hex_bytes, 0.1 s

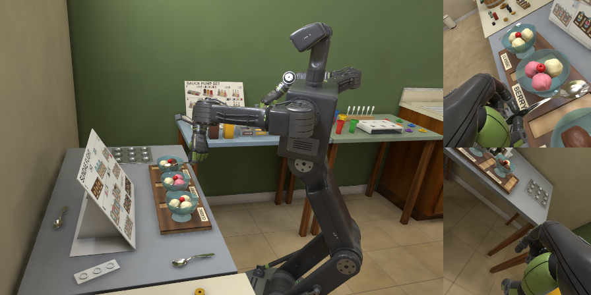R 277 487 1677, 0 100 0, -95 0 -30, 29, tips 15 16 125, 15 77 126, 6 43 74, -10 40 66, -22 39 59. L -85 615 1299, -22 97 -6, -27 -1 96, 0, tips 18 -34 106, 19 -55 108, 7 -45 65, -10 -42 58, -22 -41 53. Base. Camera 722, 3 38 93, 100 -8 0

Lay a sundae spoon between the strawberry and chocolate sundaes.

800800800800800800B348008008008008008008008008008008008008008008008017FF88E7FF825807FFF800800800800800800800800800800800800800800800800800800
